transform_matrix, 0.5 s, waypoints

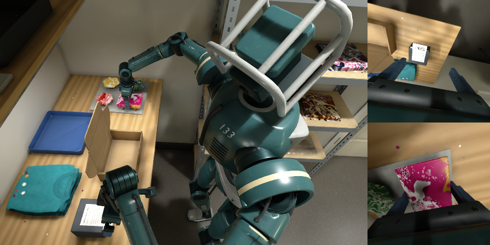R 405 -546 38, 2 0 -100, 24 97 1, 95. L 444 139 275, 26 -5 -97, 21 98 0, 110. Base. Camera 318 388 961, -15 -62 -77, -98 17 5
right matrix: -0.970 0.242 0.015 0.405 0.242 0.970 0.004 -0.546 -0.014 0.007 -1.000 0.038; gripper: 0.095
left matrix: -0.944 0.207 0.256 0.444 0.200 0.978 -0.050 0.139 -0.261 0.004 -0.965 0.275; gripper: 0.110
base: 0.000 0.000 0.000

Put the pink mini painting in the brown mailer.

right matrix: -0.970 0.242 0.015 0.405 0.243 0.970 0.003 -0.528 -0.014 0.007 -1.000 0.098; gripper: 0.094
